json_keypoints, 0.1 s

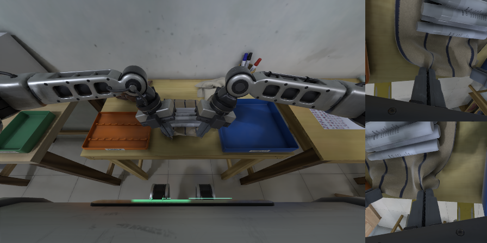R 320 -64 57, -18 35 -92, -1 -93 -36, 2. L 322 46 56, -19 -35 -92, 0 -94 35, 2. Base. Head 0 56. Camera 111 0 441, 56 0 -83, 0 -100 0
{"right": {"points": [342.3, -106.6, 166.7, 320.2, -54.3, 60.4, 320.1, -74.6, 52.7]}, "left": {"points": [345.2, 88.1, 165.8, 322.0, 36.1, 59.5, 322.1, 56.8, 51.7]}, "base": [0.0, 0.0, 0.000], "head": [-0.001, 0.980]}

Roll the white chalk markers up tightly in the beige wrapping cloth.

{"right": {"points": [327.1, -106.9, 158.8, 311.6, -55.1, 51.2, 311.5, -73.8, 44.1]}, "left": {"points": [330.0, 88.4, 157.9, 313.4, 35.3, 50.9, 313.5, 57.7, 42.5]}, "head": [-0.003, 0.978]}
